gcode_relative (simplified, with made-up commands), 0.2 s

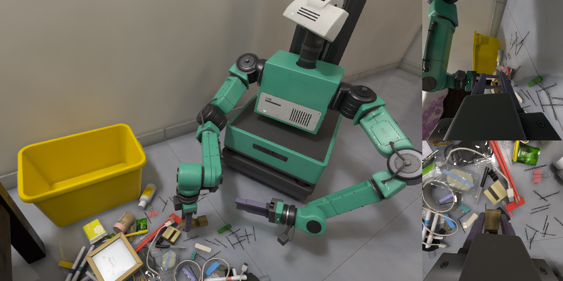R 570 -135 75, 3 -1 -100, -67 -74 -1, 34. L 450 -5 142, 16 -97 -19, -25 15 -96, 30. Camera 948 112 815, -69 -34 -64, -51 86 9

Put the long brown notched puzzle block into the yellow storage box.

T1 G91 G1 X3.4 Y-26.7 Z34.9 A-1.1 B-2.3 C-3.5 S0.1
